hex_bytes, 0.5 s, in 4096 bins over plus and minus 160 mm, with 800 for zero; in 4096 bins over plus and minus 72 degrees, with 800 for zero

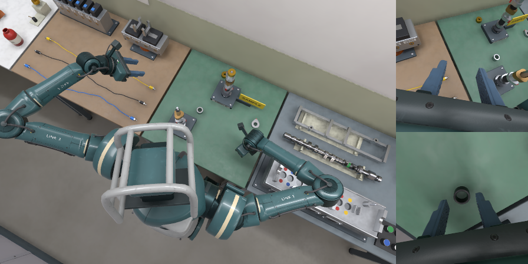R 223 1124 231, 0 100 1, 78 -1 63, 46. L -240 873 515, 61 72 34, 49 0 -87, 50. Base. Camera 1162, 0 96 27, 100 0 0

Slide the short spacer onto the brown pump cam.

81E8098B88008008009618008008008008008008A7800800800
